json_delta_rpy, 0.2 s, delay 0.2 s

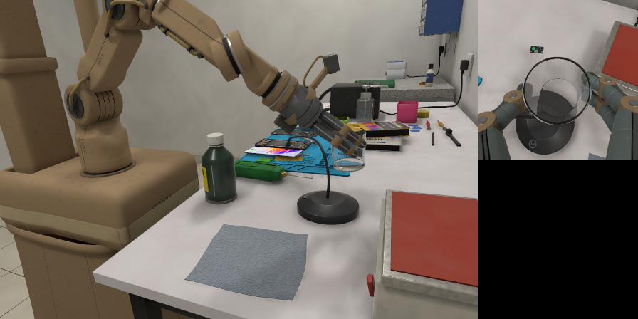R 568 37 137, 68 36 -64, 46 -89 -1, 46, tips 0 -32 122, 10 29 123, -10 29 123. Camera 626 -484 286, -42 85 -32, 91 42 -8

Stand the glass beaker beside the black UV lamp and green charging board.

{"arm": {"position": {"x": 13.8, "y": 34.7, "z": -9.5}, "rotation": {"roll": -0.1, "pitch": 0.2, "yaw": -2.7}, "grip": 0.30}}
